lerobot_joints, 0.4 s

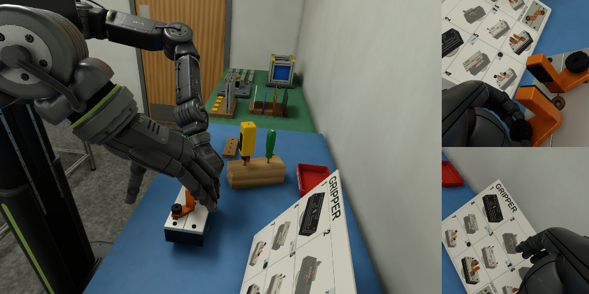R joints 66 70 -53 99 77 -69 10, 555 -361 348, 0 0 -100, 97 26 0, 81, tips 13 -10 103, 18 89 104, 3 90 105, -11 90 102, -24 88 86. L joints 82 14 -116 84 51 -33 53, 533 -54 111, -1 0 -100, -72 69 1, 20, tips 12 -25 104, 20 -58 105, 5 -57 104, -8 -35 48, -18 -34 44. Torso joints 877. Base. Camera 653 -596 570, -13 85 -51, 99 16 3
{"right_j1.pos": 66.3, "right_j2.pos": 69.9, "right_j3.pos": -53.0, "right_j4.pos": 98.6, "right_j5.pos": 77.4, "right_j6.pos": -69.0, "right_j7.pos": 10.5, "right_grip.pos": 100, "right_thumb_x.pos": 12.6, "right_thumb_y.pos": -10.4, "right_thumb_z.pos": 103.3, "right_index_x.pos": 17.7, "right_index_y.pos": 89.0, "right_index_z.pos": 104.2, "right_middle_x.pos": 3.3, "right_middle_y.pos": 89.7, "right_middle_z.pos": 105.3, "right_ring_x.pos": -10.5, "right_ring_y.pos": 90.0, "right_ring_z.pos": 102.1, "right_little_x.pos": -23.7, "right_little_y.pos": 87.9, "right_little_z.pos": 85.7, "left_j1.pos": 82.0, "left_j2.pos": 13.9, "left_j3.pos": -116.2, "left_j4.pos": 84.1, "left_j5.pos": 51.5, "left_j6.pos": -32.8, "left_j7.pos": 53.2, "left_grip.pos": 25, "left_thumb_x.pos": 11.9, "left_thumb_y.pos": -24.8, "left_thumb_z.pos": 103.9, "left_index_x.pos": 19.8, "left_index_y.pos": -58.0, "left_index_z.pos": 104.9, "left_middle_x.pos": 4.9, "left_middle_y.pos": -57.4, "left_middle_z.pos": 104.4, "left_ring_x.pos": -8.2, "left_ring_y.pos": -34.7, "left_ring_z.pos": 48.4, "left_little_x.pos": -18.0, "left_little_y.pos": -34.2, "left_little_z.pos": 43.6, "t1.pos": 877.3, "forward.pos": 0.0, "left.pos": 0.0, "turn_left.pos": 0.0}

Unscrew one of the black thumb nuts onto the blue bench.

{"right_j1.pos": 66.2, "right_j2.pos": 70.0, "right_j3.pos": -53.1, "right_j4.pos": 98.5, "right_j5.pos": 77.4, "right_j6.pos": -68.8, "right_j7.pos": 10.4, "right_grip.pos": 100, "right_thumb_x.pos": 12.5, "right_thumb_y.pos": -10.3, "right_thumb_z.pos": 103.3, "right_index_x.pos": 17.8, "right_index_y.pos": 89.0, "right_index_z.pos": 104.3, "right_middle_x.pos": 3.3, "right_middle_y.pos": 89.6, "right_middle_z.pos": 105.3, "right_ring_x.pos": -10.6, "right_ring_y.pos": 89.9, "right_ring_z.pos": 102.2, "right_little_x.pos": -23.7, "right_little_y.pos": 87.8, "right_little_z.pos": 85.8, "left_j1.pos": 74.3, "left_j2.pos": 7.5, "left_j3.pos": -106.9, "left_j4.pos": 83.8, "left_j5.pos": 35.8, "left_j6.pos": -68.7, "left_j7.pos": 95.3, "left_grip.pos": 7, "left_thumb_x.pos": 13.5, "left_thumb_y.pos": -33.3, "left_thumb_z.pos": 101.9, "left_index_x.pos": 19.3, "left_index_y.pos": -54.0, "left_index_z.pos": 104.4, "left_middle_x.pos": 5.0, "left_middle_y.pos": -52.9, "left_middle_z.pos": 103.4, "left_ring_x.pos": -8.2, "left_ring_y.pos": -35.1, "left_ring_z.pos": 47.4, "left_little_x.pos": -17.9, "left_little_y.pos": -35.2, "left_little_z.pos": 42.9, "t1.pos": 878.0, "forward.pos": 0.0, "left.pos": 0.1, "turn_left.pos": 0.0}
